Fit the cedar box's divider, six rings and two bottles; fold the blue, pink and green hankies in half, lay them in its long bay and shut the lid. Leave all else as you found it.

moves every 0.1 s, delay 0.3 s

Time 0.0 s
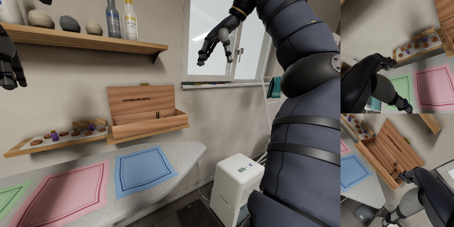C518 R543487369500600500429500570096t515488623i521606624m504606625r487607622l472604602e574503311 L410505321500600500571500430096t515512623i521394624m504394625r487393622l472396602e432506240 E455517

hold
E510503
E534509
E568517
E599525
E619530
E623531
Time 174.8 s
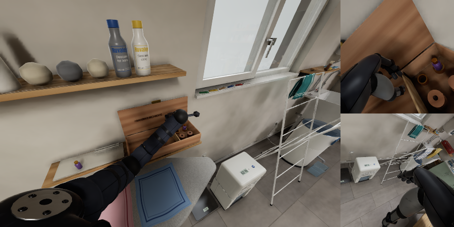C535 R649537237500600500543500590096t515488623i521606624m504606625r487607622l472604602e632557175 L504624392494598521530522407022t515471624i524435625m506435625r490460566l478461560e457619315 E526534

L459500478502497501500m500499500
L459500478502498502500
L459500478501498502500
L459500478501498501500
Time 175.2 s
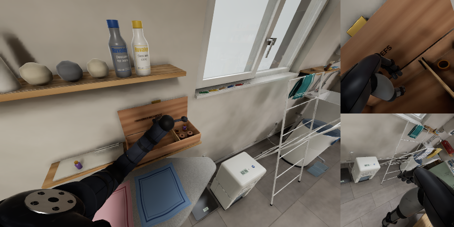C535 R649537237500600500543500590096t515488623i521606624m504606625r487607622l472604602e632557175 L488624384492597523532525409023t515472625i524434625m506434625r490460566l478461560e444622311 E526534

L459500479502497501500
L459500479502497501500
L459500478502498501500t500501500i500499500e461494472
L459500478501498501500e461491470
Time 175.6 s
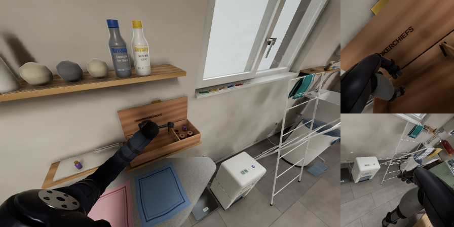C535 R649537237500600500543500590096t515488623i521606624m504606625r487607622l472604602e632557175 L470624374490596526534528410024t515472624i524434625m507434625r490460566l478461560e428625301 E526534

L459500479500497501500e465491468
L459500481500497500500e469491466
L458500481499497500500
L458500481498498500500
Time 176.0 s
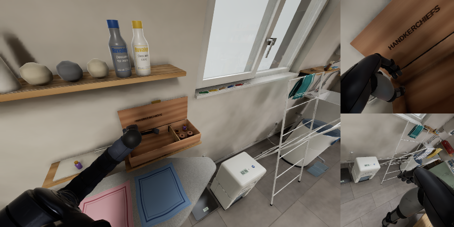C535 R649538237500600500543500590096t515488623i521606624m504606625r487607622l472604602e632557176 L452624365488595528537530412025t515473624i524433625m507434625r490460566l478461560e411623289 E526534

L458500482498498499500
L458500482499497499500
L459500482499497500500
L461500482499497500500
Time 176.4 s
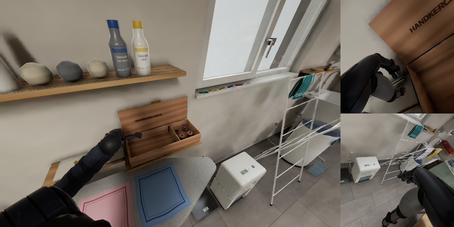C535 R649538237500600500543500590096t515488623i521606624m504606625r487607622l472604602e632557176 L432624355488596525541528413025t515473624i524433625m507434625r490460566l478461560e397618268 E526534

L463500483499498500500
L464500484498498500500e497493468
L465500485498497500500e498493472
L467500486e500494474
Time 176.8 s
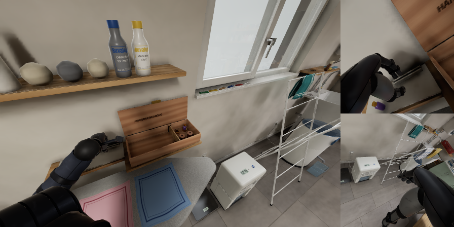C535 R649538237500600500543500590096t515488623i521606624m504606625r487607622l472604602e632557176 L415624348488596524544527414025t515473624i524433625m507434625r490460566l478461560e395617250 E526534

L469501487499498500500e501495476
L471500487499498499500
L473500488
L474501489499498500500
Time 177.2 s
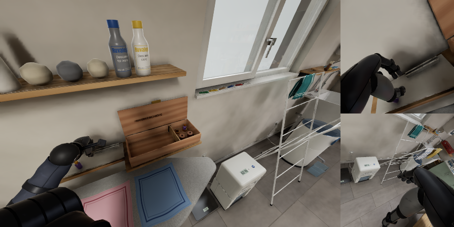C535 R649537237500600500543500590096t515488623i521606624m504606625r487607622l472604602e632557176 L402623342488597522546525415025t515473624i524433625m507434625r490460566l478461560e394614241 E526534

L476502491499498500500
L480505494499499500500
L483509497498499499500
L486512500
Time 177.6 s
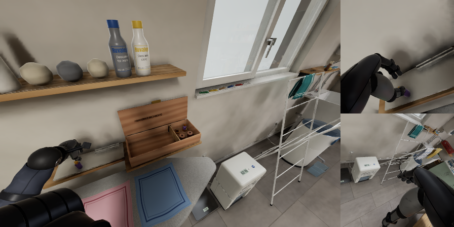C535 R649537237500600500543500590096t515488623i521606624m504606625r487607622l472604602e632557176 L389624336488597520549523416025t515473624i524433625m507434625r490460566l478461560e396612232 E526534

L490514502499500499500
L494515502
L496514501499500500500
L498512500
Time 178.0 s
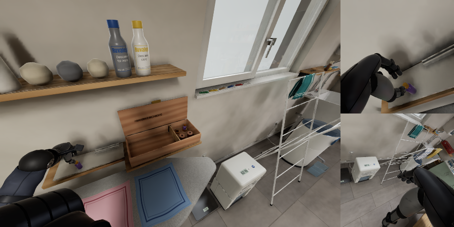C535 R649537237500600500543500590096t515488623i521606624m504606625r487607622l472604602e632557176 L383628336490598518550521416025t515473624i524433625m507434625r490460566l478461560e396611230 E526534

L500511500e501500498
L500509500
L500508500
L500506500
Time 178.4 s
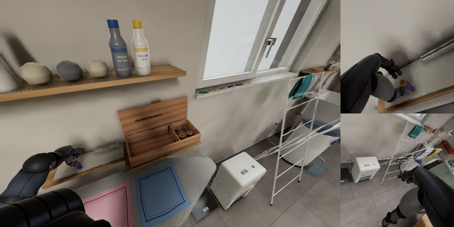C535 R649537237500600500543500590096t515488623i521606624m504606625r487607622l472604602e632557175 L382634336490598517550519416025t515473624i524433625m507434625r490460566l478461560e397612229 E526534

L500504500
L500502500
L500501500
hold
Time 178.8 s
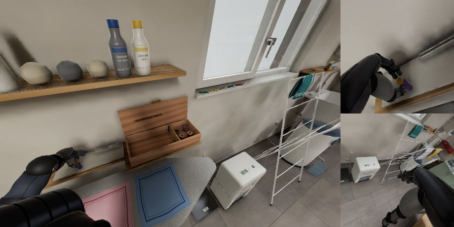C535 R649537237500600500543500590096t515488623i521606624m504606625r487607622l472604602e632557175 L382637336490598517550519416025t515473624i524433625m507434625r490460566l478461560e398613229 E526534

hold
Lt500495500i500504500m500505500
Lt500494500
Li500505500m500505500
Lt500495500i500505500m500506500
Lt500495500i500505500m500505500
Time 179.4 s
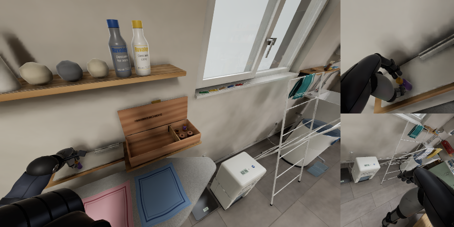C535 R649537237500600500543500590096t515488623i521606624m504606625r487607622l472604602e632557175 L382637336490598517550519416020t515471625i524435625m507436626r490460566l478461560e398613229 E526534

Lt500497500i500505500m500501500
Lt500500499i500505500
Lt500495499i500501500m500504499
Lt501490498i499502499m499506498r500500498l500499498
